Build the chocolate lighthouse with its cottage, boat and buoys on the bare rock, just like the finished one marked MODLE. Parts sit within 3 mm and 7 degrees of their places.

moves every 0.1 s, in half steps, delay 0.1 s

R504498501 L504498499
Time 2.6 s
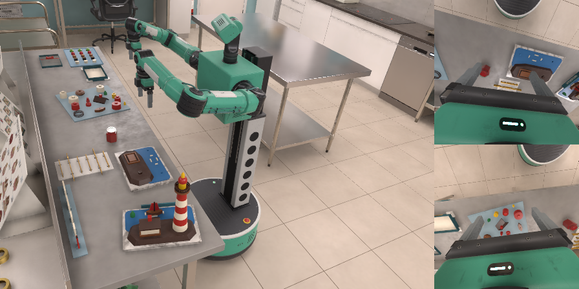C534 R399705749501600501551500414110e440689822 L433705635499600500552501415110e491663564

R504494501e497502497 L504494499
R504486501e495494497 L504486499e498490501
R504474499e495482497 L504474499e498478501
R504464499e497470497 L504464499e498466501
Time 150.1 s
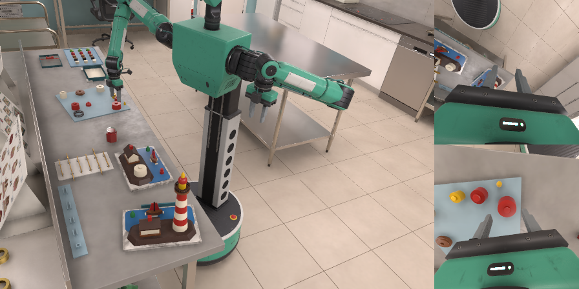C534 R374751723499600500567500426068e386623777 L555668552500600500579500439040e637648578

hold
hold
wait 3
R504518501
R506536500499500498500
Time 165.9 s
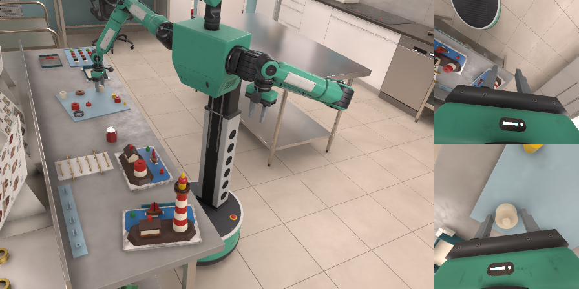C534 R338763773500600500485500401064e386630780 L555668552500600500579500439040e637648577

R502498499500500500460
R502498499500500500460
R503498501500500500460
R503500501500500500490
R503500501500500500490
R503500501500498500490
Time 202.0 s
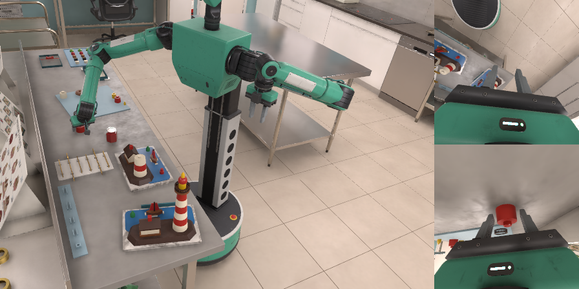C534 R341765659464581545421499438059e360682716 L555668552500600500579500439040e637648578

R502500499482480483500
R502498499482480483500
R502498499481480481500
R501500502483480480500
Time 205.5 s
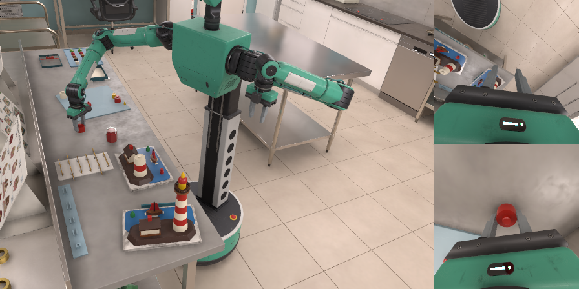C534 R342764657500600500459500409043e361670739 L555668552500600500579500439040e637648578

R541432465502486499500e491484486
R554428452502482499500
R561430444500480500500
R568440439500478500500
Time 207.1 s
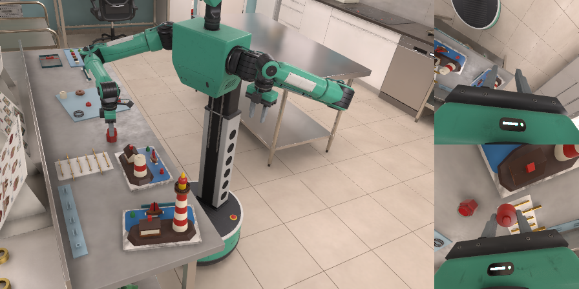C534 R400733602500600501528501404043e359676684 L555669552500600500579500439040e637648578

R580482429500472500500
R580482429500472500500
R580482429498472501500
R578484432497474499500
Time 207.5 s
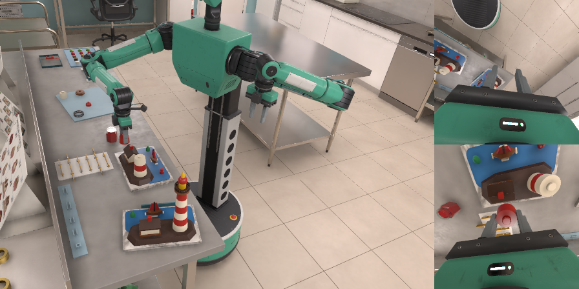C534 R417730585500600501548501412043e368676662 L555669552500600500579500439040e637648578

R571488436499476498500
R559492449498478501500
R544498462498484501500
R523508482498492501500
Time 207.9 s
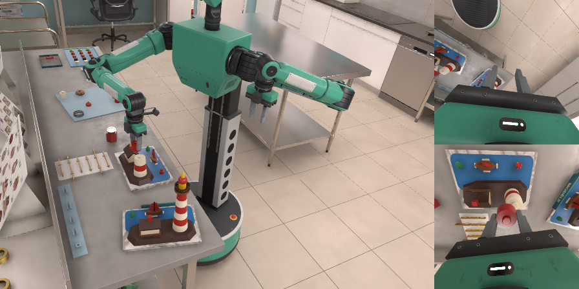C534 R433727570500600501564501423043e379675645 L555669552500600500579500439040e637648578

R509516495
R503514501
hold
hold
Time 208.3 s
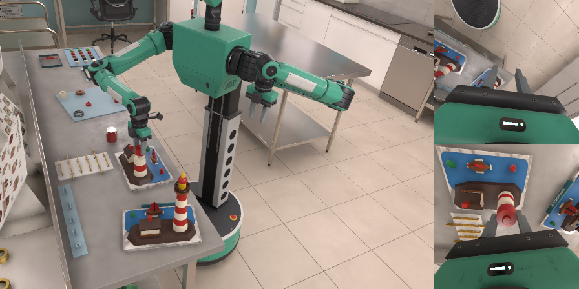C534 R436730567499600500567500425043e382676642 L555669552500600500579500439040e637648578

hold
hold
hold
hold
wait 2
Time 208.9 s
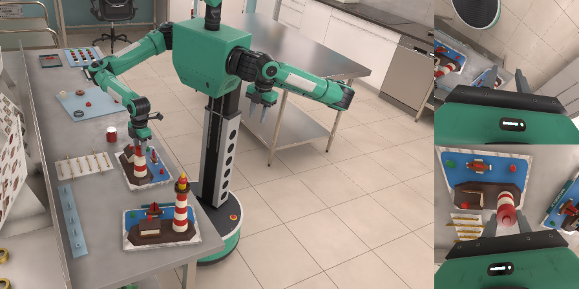C534 R436730567499600500567500425043e382676642 L555669552500600500579500439040e637648578

R497496503
hold
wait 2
R499506504
R498514507501500497500
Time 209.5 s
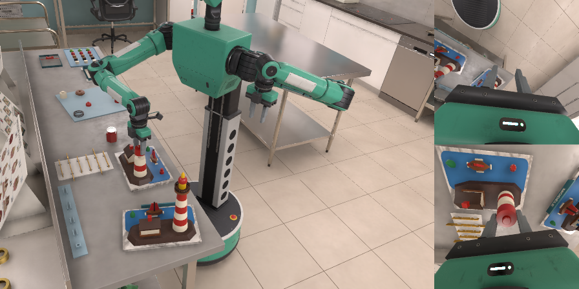C534 R436730567499600500567500425043e381676642 L555669552500600500579500439040e637648578

R497518505
R499516503
R501516502
R499514504
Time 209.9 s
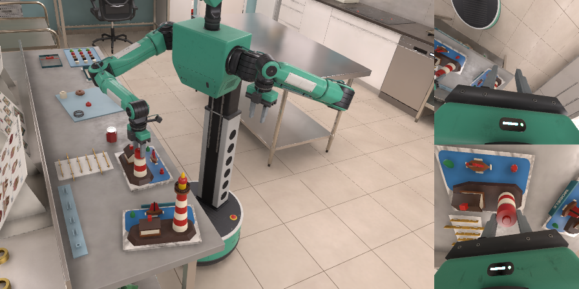C534 R435734568501600501567500425043e382677643 L555669552500600500579500439040e637648578

R499506504
hold
R499502503
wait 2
R499502503499500503513
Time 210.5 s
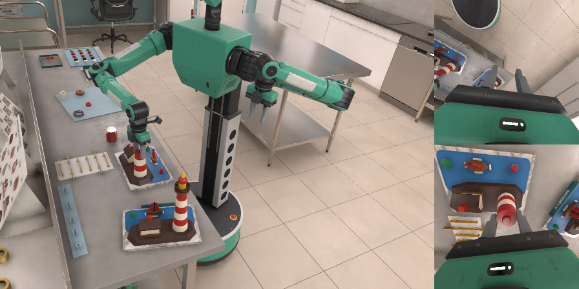C534 R435735568501600501567500425043e382678643 L555669552500600500579500439040e637648578

hold
R501500504500500500500
hold
R499498504
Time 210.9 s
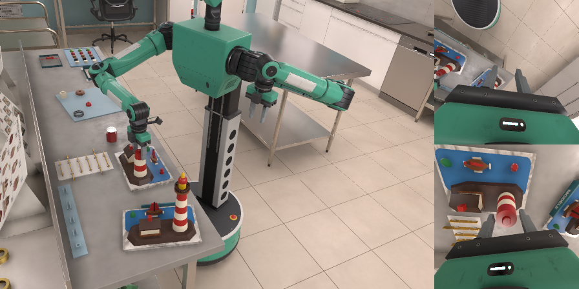C534 R435736568500600500567500425056e382678643 L555669552500600500579500439040e637648578

hold
R499498503
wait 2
R499476503
R497452505
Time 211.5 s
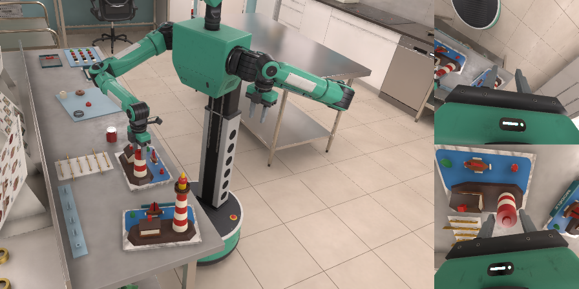C534 R435736568500600501567500425056e382678643 L555669552500600500579500439040e637648578

R492440513
R481446525500502500500
R463464546500506500500
R445486567500510500500
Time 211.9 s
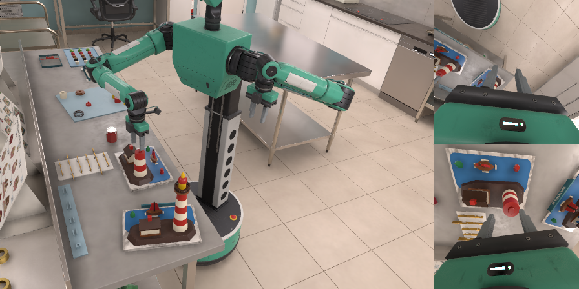C534 R432724571500600500566500425056e379673644 L555669552499600500579500439040e637648578

R434502579500512500500
R429508585500512500500e450510589
R429510585500512500500
R429510585502512499500
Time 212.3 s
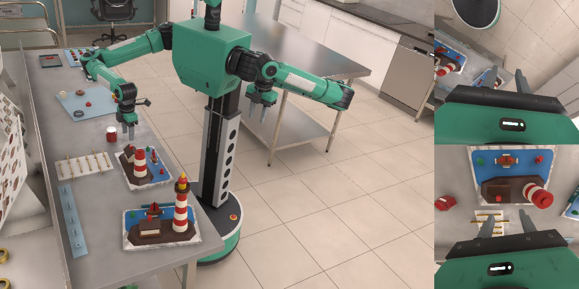C534 R418725588500600500559500419056e367673661 L555669552500600500579500439040e637648578

R429510585502512499500
R429512585500512500500
R431512584500512500500
R429512585502512499500
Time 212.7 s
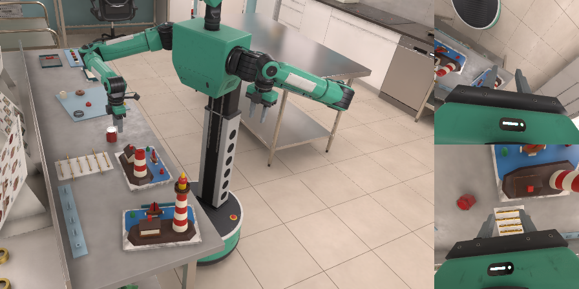C534 R403727607500600500551500414056e358673684 L555669552499600500579500439040e637649578

R429512585502512499500
R429512585500512500500
R431512584500512500500
R429512585500512500500
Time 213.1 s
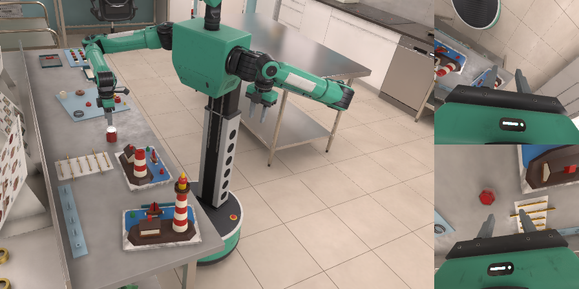C534 R388730625500600500543500410056e355670708 L555669552499600500579500439040e637649578

R431512584500512500500
R429512585501512502500
R429512585501512502500
R431512584500512500500
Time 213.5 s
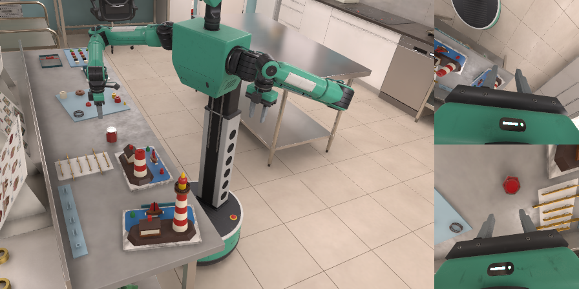C534 R372733643500600500535500406056e357665731 L555668552500600500579500439040e637649578

R431512584502512499500
R429512583500512500500
R431512582500512500500
R429512585500512500500
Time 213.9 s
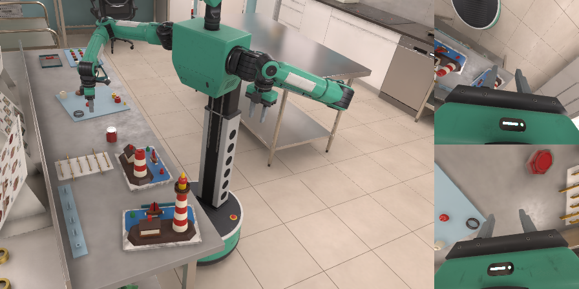C534 R357736662500600500526500403056e362658749 L555668552500600500579500439040e637649578

R431512584500512500500
R431510584501512502500
R433510582501512502500
R431512582500512500500
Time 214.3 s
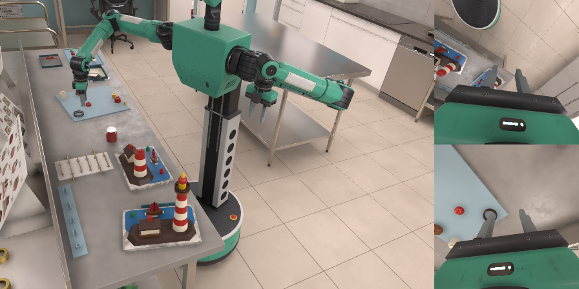C534 R342738680500600500517500401056e368651761 L555668552500600500579500439040e637648578

R433512584500512500500
R433512584500512500500
R431512584502512499500
R431512582501512502500
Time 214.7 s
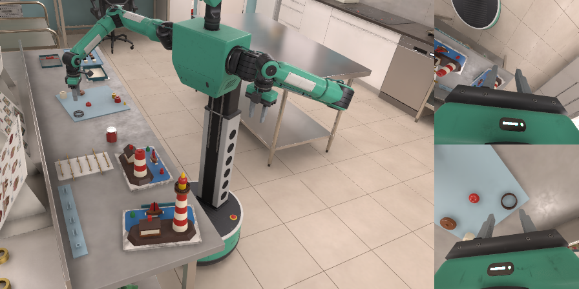C534 R327741699501600500508500400056e373646767 L555668552500600500579500439040e637648578

R431512582501512502500
R431510584500512500500
R433510582500512500500
R431512584501512502500
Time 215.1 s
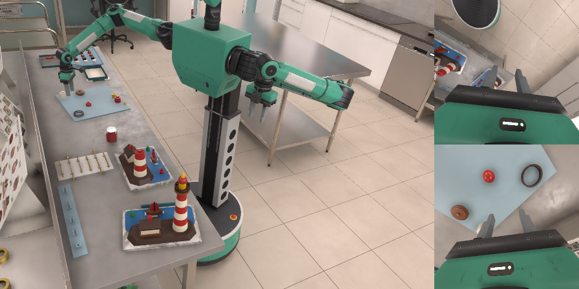C534 R311744717501600500499500400056e374645768 L555668552500600500579500439040e637648578

R433512582501512502500
R434512581500512500500
R443512574502512499500
R451514563503510501500
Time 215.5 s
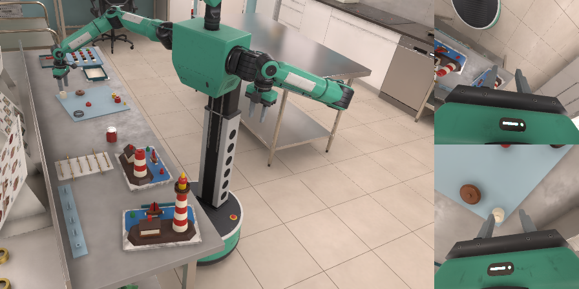C534 R296747735501600499489500401056e372647766 L555668552500600500579500439040e637648578

R470520537
R492522513
R503514501
hold
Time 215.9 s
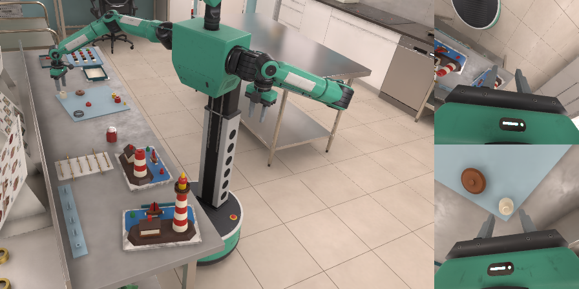C534 R291751742500600500486500401056e369652762 L554668552500600500579500439040e637648578

hold
hold
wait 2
R504498499
R506498498
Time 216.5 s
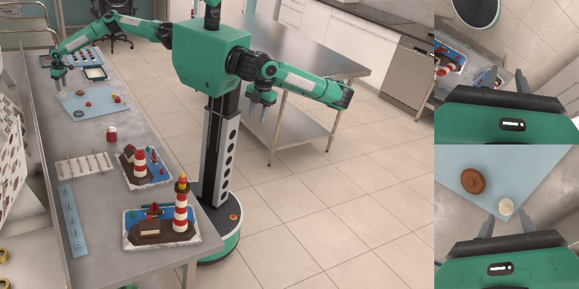C534 R291751742500600501486501401056e369652762 L555668552500600500579500439040e637648578

hold
hold
hold
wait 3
R503516503498500501500
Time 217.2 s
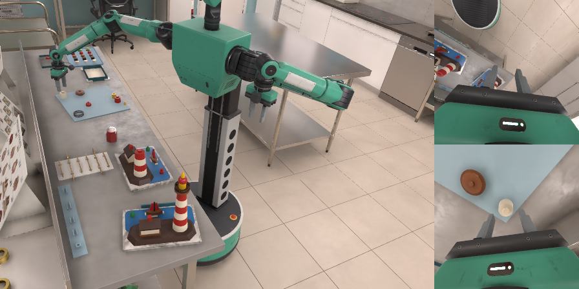C534 R291751741500600501486501401056e369652762 L555668552500600500579500439040e637648578

R503534503498502501500
R503542503
R503540501
R504534501
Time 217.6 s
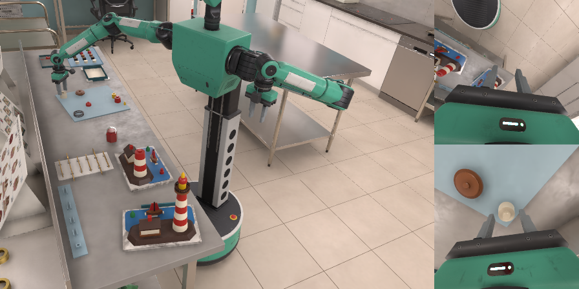C534 R291759742500600500486500401056e368655760 L555668552500600500579500439040e637648578

R503522501
R503510501
hold
hold
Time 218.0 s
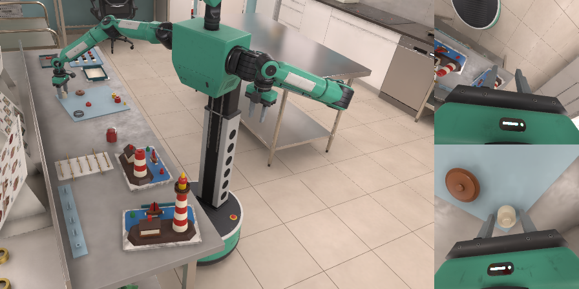C534 R291763742500600500486500401056e367658758 L555668552500600500579500439040e637648578

R502496499500500500460
R502496499500500500460
R503498501500500500460
R503498501500500500490
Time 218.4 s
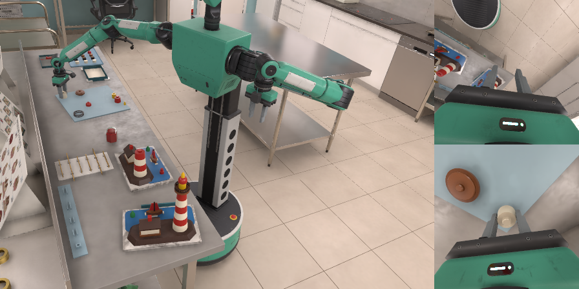C534 R291763742500600500486500401039e367658758 L555668552500600500579500439040e637648578

R503498501500500500490
R502498499500500500490
hold
hold
R503498501
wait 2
R504476499
R507458496
R519454481500496500500
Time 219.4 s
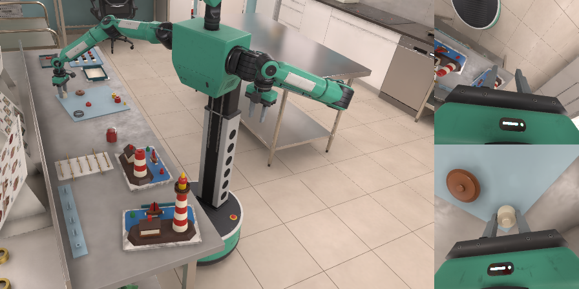C534 R291762741500600500486500401039e368657758 L554668552500600500579500439040e637648578

R537464460498494501500
R552468440498492501500
R562468428500490500500
R567468423500488500500
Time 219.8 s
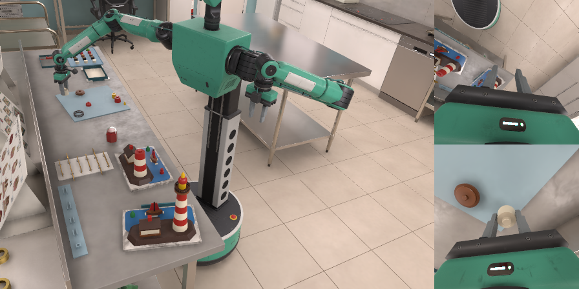C534 R298754733500600500489499401039e371650764 L555668552500600500579500439040e637648578

R570468420500488500500
R570466420499488498500
R571468421499488498500
R569470422498488501500
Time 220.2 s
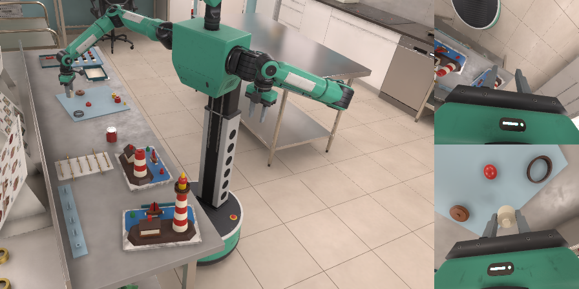C534 R313747715500600500499500400039e373645767 L555668552500600500579500439040e637648578

R572472419500488500500
R571474417500488500500
R572476419499488498500
R572476419499488498500
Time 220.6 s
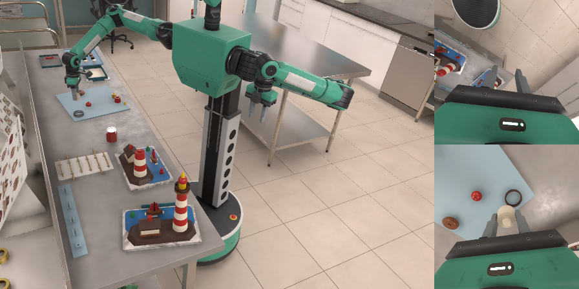C534 R328742697499600500508500400039e373645767 L555668552500600500579500439040e637648578

R572480419500488500500
R572482419498488501500
R572482419497488499500
R572482419500488500500e474536454
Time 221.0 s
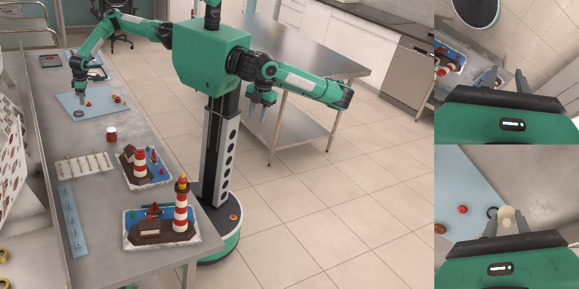C534 R343738679499600500517500401039e369651762 L555668552500600500579500439040e637648578

R572484419500488500500e471534446
R570484420500488500500
R571484417500488500500
R572482419499488498500
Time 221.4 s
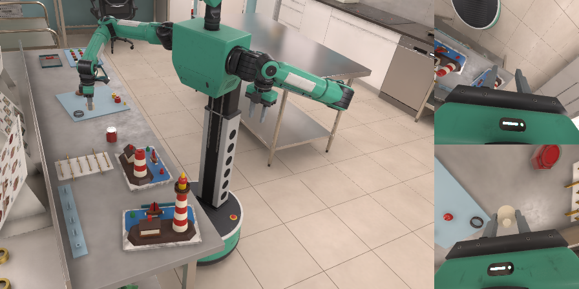C534 R359735661500600500526500403039e363658750 L555668552500600500579500439040e637649578

R573482421499488498500
R572484419498488501500
R570484420498488501500
R570484420500488500500
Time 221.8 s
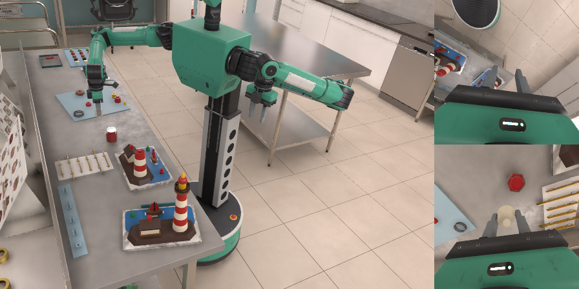C534 R374731642500600500534500406039e358668733 L555668552500600500579500439040e637649578

R572484419500488500500
R572482419500488500500
R572482419500488500500
R571484421497488499500
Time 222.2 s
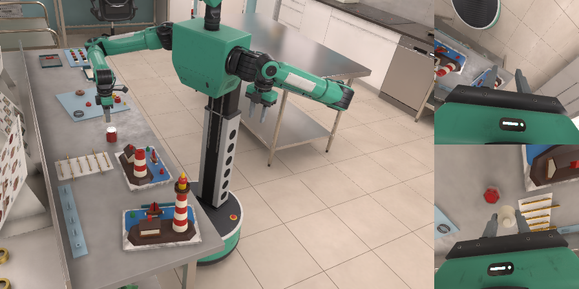C534 R389728624500600500543500410039e357676710 L555669552500600500579500439040e637649578

R573484421497486499500
R570482420498488501500
R570484420500488500500
R571484421500488500500
